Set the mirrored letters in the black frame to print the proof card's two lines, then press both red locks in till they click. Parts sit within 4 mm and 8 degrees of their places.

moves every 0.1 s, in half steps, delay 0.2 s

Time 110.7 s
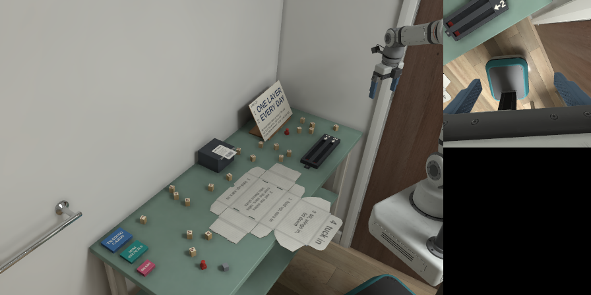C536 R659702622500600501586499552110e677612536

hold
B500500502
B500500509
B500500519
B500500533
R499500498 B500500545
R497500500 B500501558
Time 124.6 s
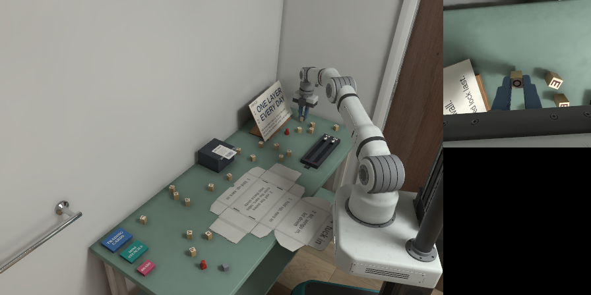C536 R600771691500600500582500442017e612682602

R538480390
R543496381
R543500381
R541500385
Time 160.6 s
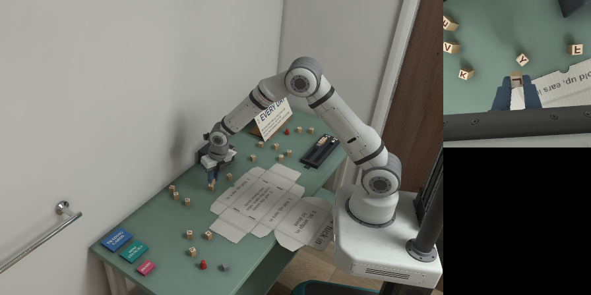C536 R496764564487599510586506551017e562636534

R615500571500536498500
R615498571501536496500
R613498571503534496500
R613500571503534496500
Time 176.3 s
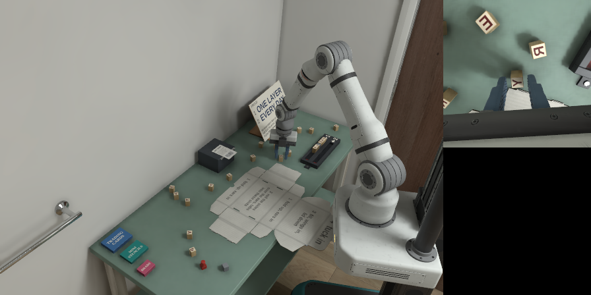C536 R564777615500600500598500481031e589641570

hold
hold
hold
hold
hold
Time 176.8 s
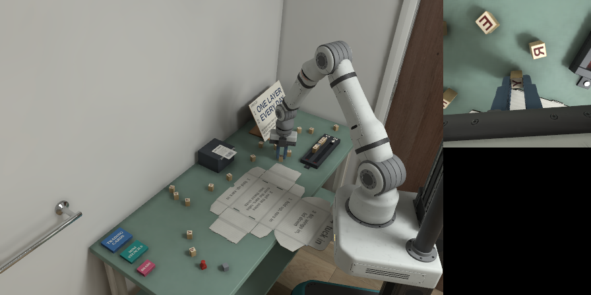C536 R564777615500600500598500481017e589641570

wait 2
R500476500
R506452501500502502500
R531436507500510502500
R562436515500522500500
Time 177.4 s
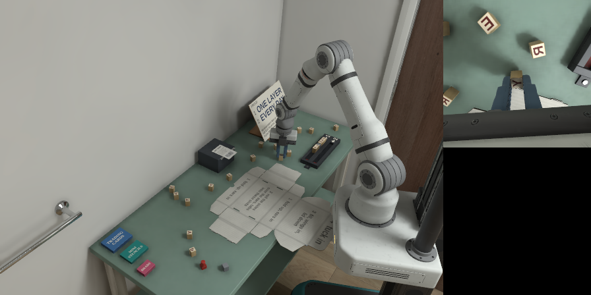C536 R564772615500600500598500480017e590638567

R593458526500532498500
R613484529500540498500
R619500531498542500500
R611504528500538500500
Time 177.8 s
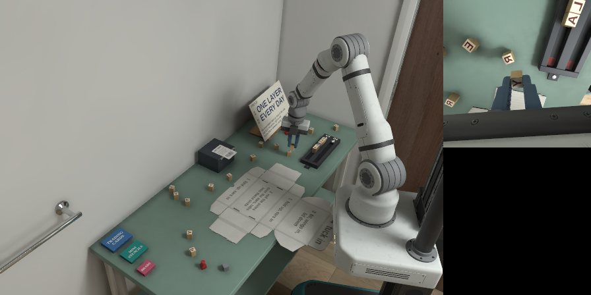C536 R582764619500600500592500460017e602632565

R580516520500528498500
R547524511500516498500
R517518507
R506506503500502500500
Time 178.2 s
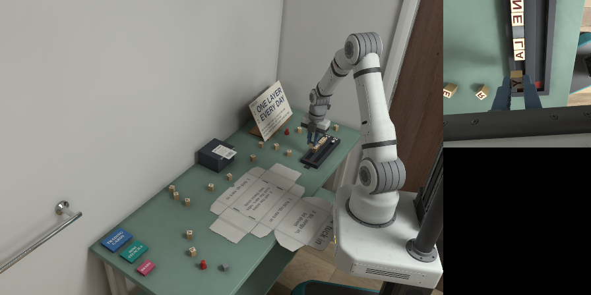C536 R599766623500600500581500442017e611633569

hold
hold
R498512500
R500524500
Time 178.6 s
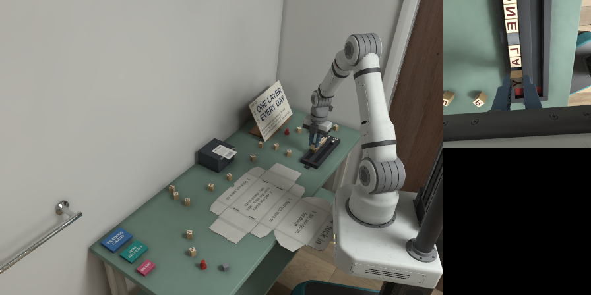C536 R600767624500600500581500441017e611633570

R500530500
R502528502
R502522502
R501516504
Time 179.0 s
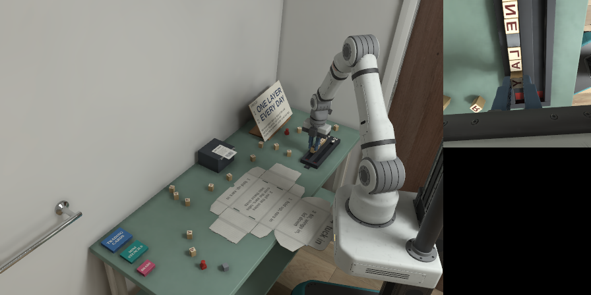C536 R600773624500600500581500441017e610636573

R501510504
R502506502
hold
R500502500
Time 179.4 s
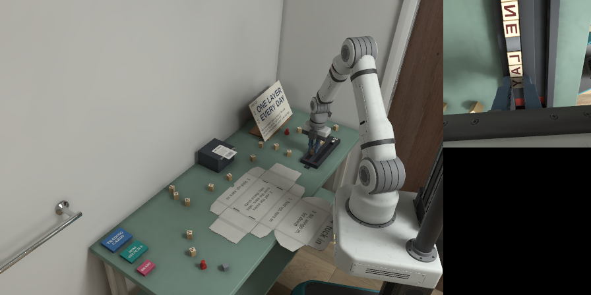C536 R600775624500600500581500441017e610638575

hold
hold
R500502500500500500514
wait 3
R498488500
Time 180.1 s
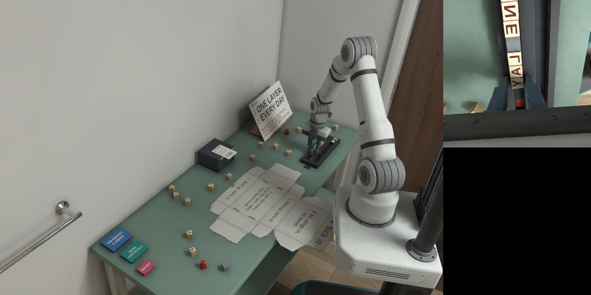C536 R600776624500600500581500441031e610638575

R496466501500502500500
R473454508500512500500
R432458521500528498500
R397476530500540498500
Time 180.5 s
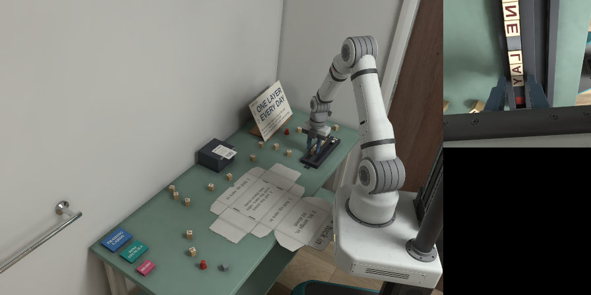C536 R598770625500600500579500438031e610635572

R380490535500548500500
R380498535500550500500
R382500535500548500500
R401508528500540500500
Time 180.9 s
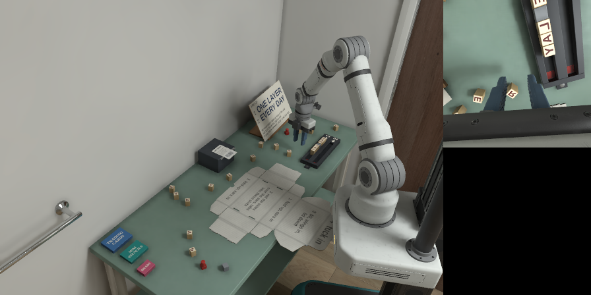C536 R578766631500600500559500419031e598639573

R435518517502526500500
R468520510502514502500
hold
R498502502
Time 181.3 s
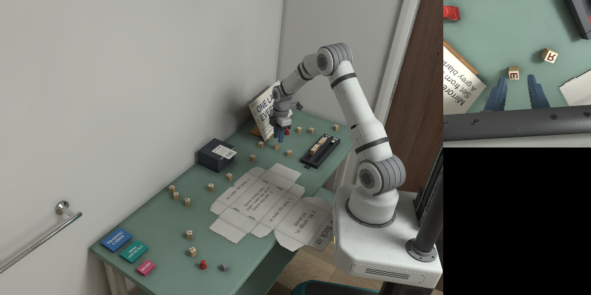C536 R561769636501600500537500407031e590646576

R500498500500500500500
hold
hold
R502518500
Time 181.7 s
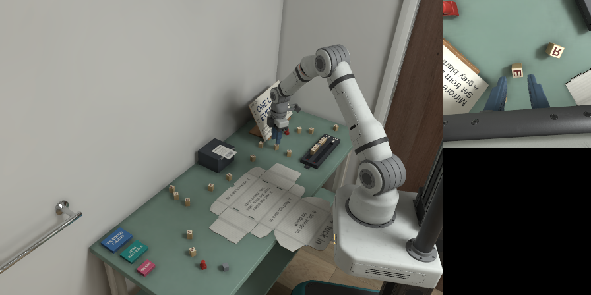C536 R560770636500600500536500407031e590646576

R504534501
R504538501
R502528500
R500516500
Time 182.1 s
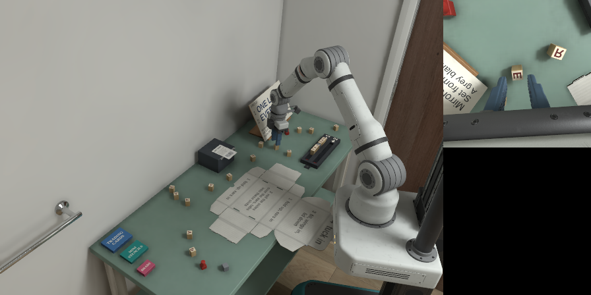C536 R560774636500600500536500407031e589649578

hold
hold
R500498500500500500469
hold
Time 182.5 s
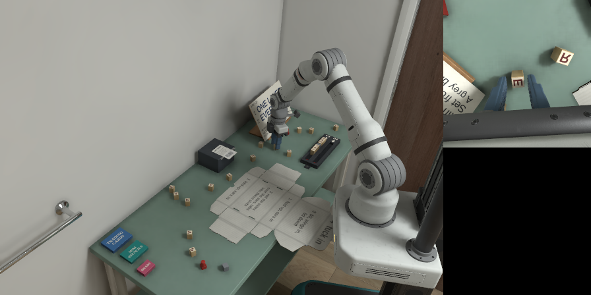C536 R560777636500600500536500407031e588651579

R500500500
hold
hold
hold
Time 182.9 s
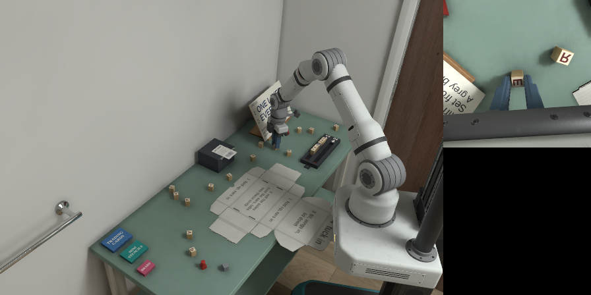C536 R560777636500600500536500407017e588651579

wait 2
R500476500
R507450497500498500500
R535434485500484500500
R567436469500470500500
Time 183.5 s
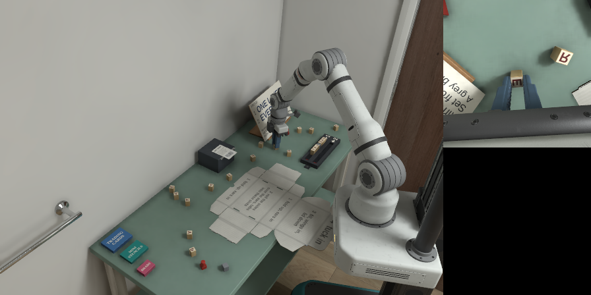C536 R560774637500600500536500407017e589648577

R597458457500458500500
R614484450498450500500
R619500446498448500500
R610504449500450500500
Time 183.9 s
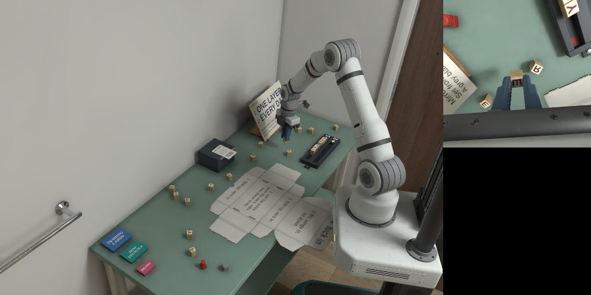C536 R576763630500600501557501418017e601636570

R582514463500464500500
R550524479500478500500
R521520493498490498500
R507508497
